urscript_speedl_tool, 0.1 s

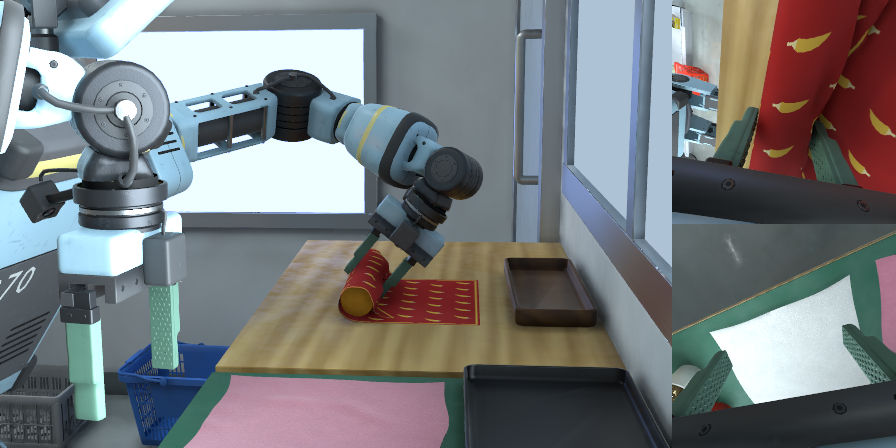R -163 254 753, 0 100 0, 29 0 96, 110. L 43 358 1512, -62 78 8, 77 63 -9, 50. Base. Camera 391, 0 18 98, 100 1 0

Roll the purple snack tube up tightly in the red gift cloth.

speedl(in_tool([0.000, 0.000, 0.000, 0.00, 0.00, 0.00]), a=5) # right
rq_move(0) # right
speedl(in_tool([0.000, 0.000, 0.000, 0.00, 0.00, 0.00]), a=5) # left
rq_move(150) # left
set_base([0.000, 0.000, 0.00])
